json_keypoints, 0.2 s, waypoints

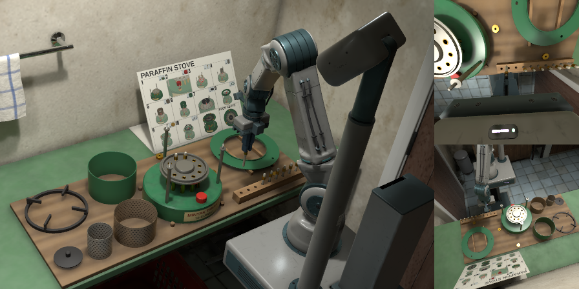R 444 -63 200, 0 0 -100, 2 -100 0, 6. Base. Camera -630 977 1253, 62 -53 -58, -58 -81 12
{"arm": {"points": [444.3, -62.4, 319.7, 443.6, -49.4, 199.7, 444.2, -75.8, 199.7]}, "base": [0.0, 0.0, 0.000]}

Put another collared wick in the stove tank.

{"arm": {"points": [473.8, -24.5, 343.9, 473.0, -12.5, 223.9, 473.5, -36.8, 223.9]}}
